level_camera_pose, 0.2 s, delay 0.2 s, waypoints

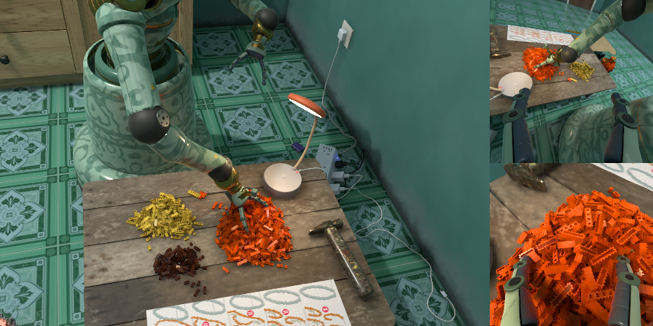R 125 967 697, 62 70 -36, -50 0 -87, 83, tips 0 -50 96, 0 49 97. L 78 726 990, -26 49 -83, -95 -26 15, 83, tips 0 50 96, 0 -49 97. Camera 1271, 7 73 68, 100 -10 0
R531742424562570464450500413083t500500500i500500500 L520681497474549417405474515083t500500500i500500500

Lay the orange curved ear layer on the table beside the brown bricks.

R531743424562570464450500413083
